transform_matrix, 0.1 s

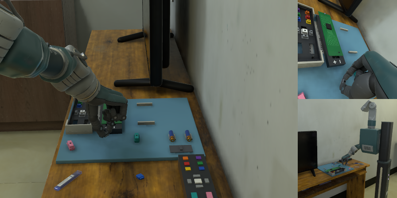R 426 -141 48, 5 4 -100, 82 57 6, 2, tips 16 34 124, 16 58 125, 6 44 68, -9 41 60, -21 40 55. Base. Camera 253 -1047 516, 27 88 -39, 95 -30 -1
matrix: -0.570 0.820 0.052 0.426 0.822 0.569 0.038 -0.141 0.002 0.064 -0.998 0.048; gripper: 0.002; thumb: 0.016 0.034 0.124; index: 0.016 0.058 0.125; middle: 0.006 0.044 0.068; ring: -0.009 0.041 0.060; little: -0.021 0.040 0.055
base: 0.000 0.000 0.000

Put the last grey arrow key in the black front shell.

matrix: -0.505 0.862 0.053 0.424 0.863 0.504 0.035 -0.126 0.003 0.064 -0.998 0.063; gripper: 0.000; thumb: 0.016 0.039 0.122; index: 0.016 0.055 0.124; middle: 0.006 0.044 0.067; ring: -0.010 0.041 0.060; little: -0.020 0.040 0.055
